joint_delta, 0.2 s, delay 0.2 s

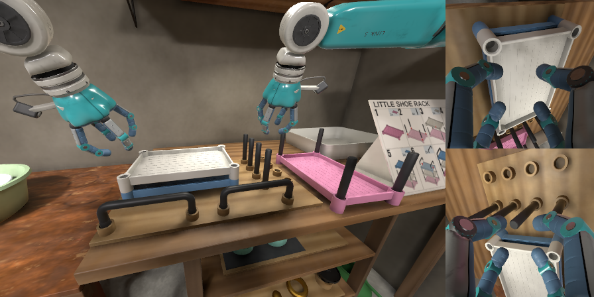R joints 72 71 -62 116 -112 87 127, 500 -312 199, 40 -15 -90, -36 88 -31, 42, tips 0 -27 123, 27 0 123, 0 28 123, -27 0 123. L joints 90 44 -82 98 -107 59 115, 553 72 180, 43 -26 -87, 76 62 18, 50, tips 0 32 123, 32 0 123, 0 -32 123, -32 0 123. Torso joints 406. Base. Head -21 20. Camera 164 -33 279, 88 -34 -34, -36 -93 0

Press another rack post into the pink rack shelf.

R483539505357550398256499t500500500i500500500m500500500r500500500 L499500500500500500500501t500501500i500500499m500500500r499500500 B500500500 E500500
